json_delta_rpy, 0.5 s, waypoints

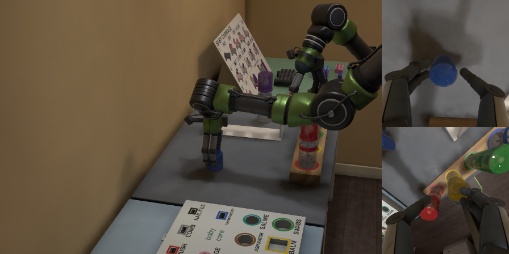R 403 -16 210, 1 1 -100, -57 -82 -2, 55, tips 0 -37 145, 12 35 146, -12 35 147. L 656 73 43, 0 0 -100, 0 -100 0, 56, tips 0 37 146, 12 -36 146, -12 -36 146. Base. Camera 285 1402 831, 28 -85 -45, -96 -29 -5

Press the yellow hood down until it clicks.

{"right": {"position": {"x": 2.7, "y": 4.7, "z": -31.3}, "rotation": {"roll": 0.4, "pitch": -0.1, "yaw": 0.1}, "grip": 0.44, "thumb": {"thumb_x": 0.0, "thumb_y": 0.1, "thumb_z": 0.0}, "index": {"index_x": 0.0, "index_y": 0.0, "index_z": 0.1}, "middle": {"middle_x": 0.0, "middle_y": 0.8, "middle_z": 0.0}}, "left": {"position": {"x": -0.2, "y": -0.2, "z": 0.1}, "thumb": {"thumb_x": 0.0, "thumb_y": -0.4, "thumb_z": -0.7}, "index": {"index_x": 0.0, "index_y": -1.0, "index_z": -0.1}, "middle": {"middle_x": 0.0, "middle_y": 0.1, "middle_z": 0.0}}, "base": {"forward": -0.1, "left": -0.7, "turn_left": 0.0}}
